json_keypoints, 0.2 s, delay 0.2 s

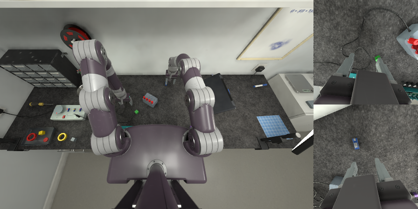R 593 -119 105, 1 0 -100, -11 -99 0, 55. L 378 242 104, 1 0 -100, 0 -100 0, 68. Base. Head 0 64. Camera 8 2 855, 43 0 -90, 0 -100 0
{"right": {"points": [591.6, -118.8, 224.6, 596.8, -81.8, 104.5, 588.5, -156.3, 104.6]}, "left": {"points": [377.7, 242.1, 223.7, 378.6, 198.2, 103.7, 378.4, 286.1, 103.7]}, "base": [0.0, 0.0, 0.000], "head": [0.000, 1.119]}

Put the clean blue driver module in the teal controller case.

{"right": {"points": [591.7, -118.9, 224.4, 596.9, -81.8, 104.4, 588.7, -156.3, 104.4]}, "left": {"points": [378.0, 242.0, 223.5, 378.8, 198.2, 103.5, 378.7, 286.1, 103.6]}, "base": [44.0, 15.0, 0.000]}
